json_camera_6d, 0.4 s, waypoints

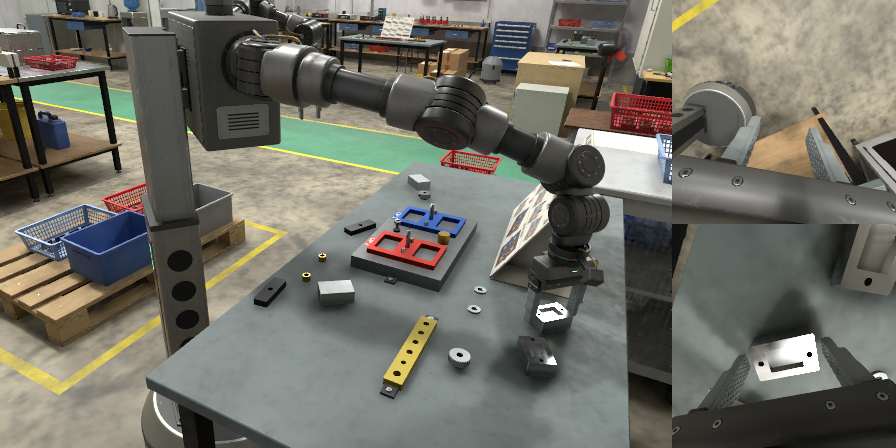R 413 170 927, -3 90 44, -95 11 -29, 88. L -97 -402 1788, -3 90 44, 92 -14 36, 55. Base. Camera 1422, 3 -90 -44
{"right": {"position": [0.413, 0.170, 0.927], "rotation": [0.305, 0.423, -0.853, -0.952, 0.107, -0.288], "gripper": 0.088}, "left": {"position": [-0.097, -0.402, 1.788], "rotation": [-0.388, -0.413, 0.824, 0.921, -0.144, 0.362], "gripper": 0.055}, "base": [0.000, 0.000, 0.000]}

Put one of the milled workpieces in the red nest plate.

{"right": {"position": [0.413, 0.170, 0.927], "rotation": [0.305, 0.423, -0.853, -0.952, 0.107, -0.287], "gripper": 0.047}, "left": {"position": [-0.097, -0.402, 1.788], "rotation": [-0.389, -0.408, 0.826, 0.921, -0.145, 0.362], "gripper": 0.056}, "base": [0.000, 0.000, 0.001]}
